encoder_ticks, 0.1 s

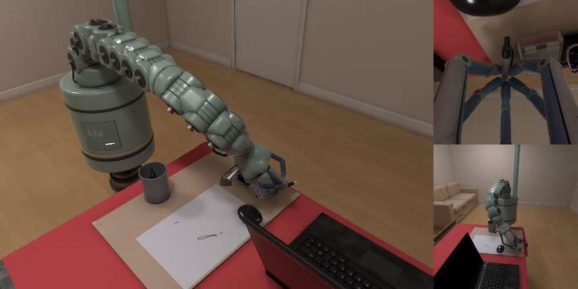R joints -40 30 -1 2 34 25 -121, 413 594 815, -27 49 -83, -84 30 45, 13, tips 0 -17 191, 14 -4 190, 6 8 188, -6 8 189, -10 -3 189. Torso joints 101. Camera 1111 468 1452, -82 -5 -57, -2 100 -4
1593,2388,2041,2073,2437,2336,675,13,0,-17,191,14,-4,190,6,8,188,-6,8,189,-10,-3,189,101

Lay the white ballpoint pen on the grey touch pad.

1605,2383,2030,2079,2438,2340,640,0,0,-12,189,10,-3,188,6,8,188,-5,7,188,-10,-3,189,101
